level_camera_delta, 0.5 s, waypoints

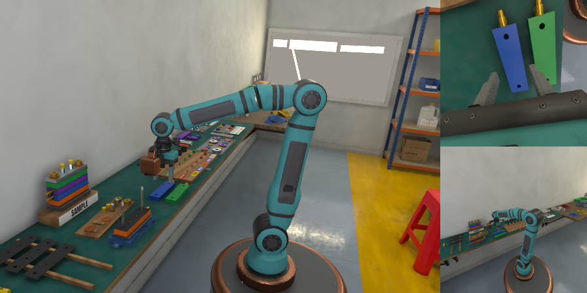R -194 577 1254, 0 100 0, 95 0 -30, 56. Base. Camera 1442, 2 32 95, 100 -6 0

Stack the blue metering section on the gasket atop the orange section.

R500551501 B500500500
